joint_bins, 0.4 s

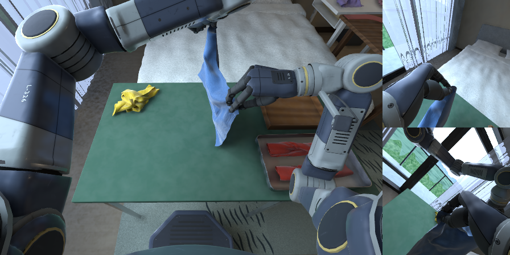R joints 38 38 -21 113 96 -103 -42, 355 -108 1128, 18 52 -84, -1 85 52, 0, tips 14 38 125, 25 48 125, 6 52 127, -10 43 56, -22 42 51. L joints -3 101 -81 68 45 -96 134, 607 -58 1206, 56 -37 -75, -55 -83 0, 0, tips 17 -38 125, 17 -51 126, 6 -45 62, -10 -43 56, -22 -42 51. Torso joints 600. Base. Head 0 57. Camera 72 -1 1452, 56 0 -83, 0 -100 0

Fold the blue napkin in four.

138 148 127 109 172 131 152 1 128 128 128 128 128 128 128 128 128 128 128 128 128 128 128 125 122 124 116 126 140 120 0 128 128 128 128 128 128 128 128 128 128 128 128 128 128 128 128 128 128 128 128 128
